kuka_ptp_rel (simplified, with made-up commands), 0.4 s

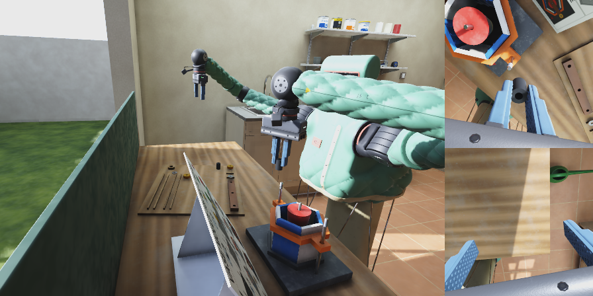R joints 132 80 -101 110 -72 116 -147, 568 -557 1175, 0 0 -100, 0 -100 0, 110. L joints 123 60 -101 123 113 -96 90, 589 262 1095, 0 0 -100, 46 -89 0, 18. Torso joints 530. Camera 991 786 1344, -37 -87 -32, -92 38 3

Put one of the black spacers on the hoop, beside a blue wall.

R: PTP_REL {A1 -0.03, A2 0.01, A3 -0.02, A4 -0.05, A5 -0.03, A6 -0.02, A7 -0.07}
L: PTP_REL {A1 0.20, A2 1.65, A3 0.55, A4 -0.23, A5 0.09, A6 -1.11, A7 -1.89}
L: GRIP(0.0)
